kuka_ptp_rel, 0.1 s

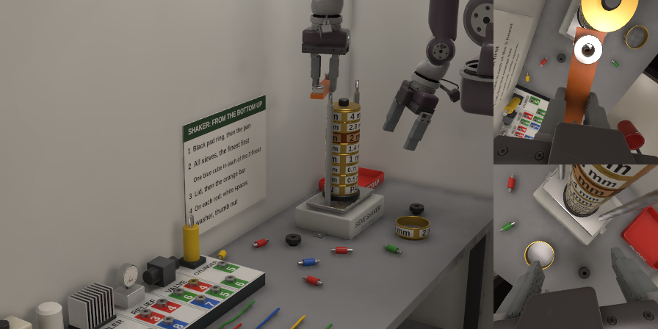R joints -29 9 70 99 7 -20 -32, 335 -48 225, 33 13 -93, 78 -60 19, 90. L joints -8 21 25 98 0 36 -66, 443 137 371, 1 0 -100, -96 -28 -1, 27. Torso joints 891. Base. Camera -358 1722 776, 51 -80 -32, -85 -53 -1

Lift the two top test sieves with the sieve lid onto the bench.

R: PTP_REL {A1 -3.36, A2 -1.76, A3 -1.93, A4 2.13, A5 8.49, A6 -0.77, A7 3.21}
L: PTP_REL {A1 1.26, A2 -0.23, A3 0.15, A4 0.35, A5 0.58, A6 -0.23, A7 -1.10}
L: GRIP(19.2)
